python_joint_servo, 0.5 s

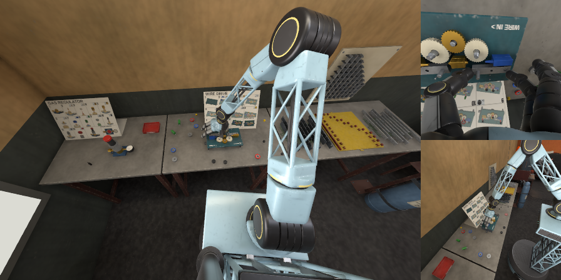R joints 1 42 22 120 -39 10 -46, 640 217 946, 18 18 -97, -16 97 16, 70, tips 0 -49 176, 30 94 176, 0 43 178, -30 94 176. Torso joints 631. Base. Camera 11 209 1771, 56 4 -83, 7 -100 0
arm.servo_j([0.009, 0.729, 0.375, 2.086, -0.680, 0.177, -0.811])
arm.gripper.move(0.070)
arm.move_thumb(0.000, -0.049, 0.176)
arm.move_index(0.030, 0.094, 0.176)
arm.move_middle(0.000, 0.043, 0.178)
arm.move_ring(-0.030, 0.094, 0.176)
torso.move(0.631)
base.move(0.000, 0.000, 0.000)

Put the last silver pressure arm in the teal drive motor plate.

arm.servo_j([0.000, 0.734, 0.363, 2.085, -0.683, 0.170, -0.807])
arm.gripper.move(0.054)
arm.move_thumb(0.000, -0.038, 0.174)
arm.move_index(0.030, 0.095, 0.176)
arm.move_middle(0.000, 0.024, 0.174)
